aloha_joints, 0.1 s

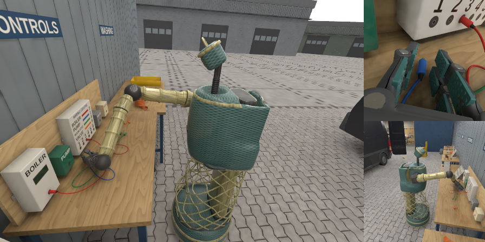R joints 103 -8 52 83 58 100 136, 841 118 30, 70 -62 -36, -66 -75 0, 30. Torso joints 603. Base. Camera 321 960 753, -7 -88 -47, -100 5 6
[1.793, -0.144, 0.901, 1.442, 1.005, 1.738, 2.365, 0.27, 0.603, 0.000, 0.000, 0.000]

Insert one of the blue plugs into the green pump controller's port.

[1.792, -0.144, 0.901, 1.441, 1.005, 1.737, 2.364, 0.00, 0.602, 0.000, 0.000, 0.000]
